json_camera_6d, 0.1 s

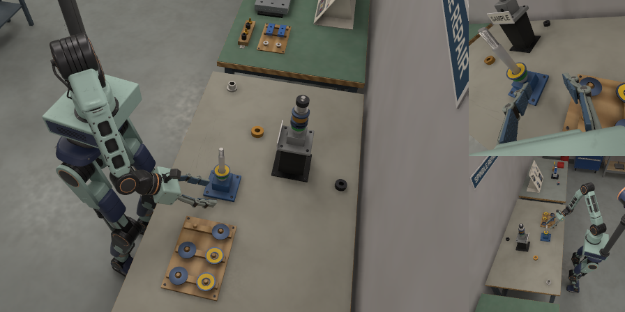R -88 115 1335, 77 18 62, 31 74 -60, 72. Base. Camera 2061, 0 -64 -77
{"arm": {"position": [-0.088, 0.115, 1.335], "rotation": [0.563, -0.653, -0.506, 0.313, 0.735, -0.601], "gripper": 0.072}, "base": [0.000, 0.000, 0.000]}

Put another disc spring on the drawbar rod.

{"arm": {"position": [-0.081, 0.162, 1.313], "rotation": [0.574, -0.602, -0.556, 0.186, 0.756, -0.627], "gripper": 0.072}, "base": [0.000, 0.000, 0.000]}
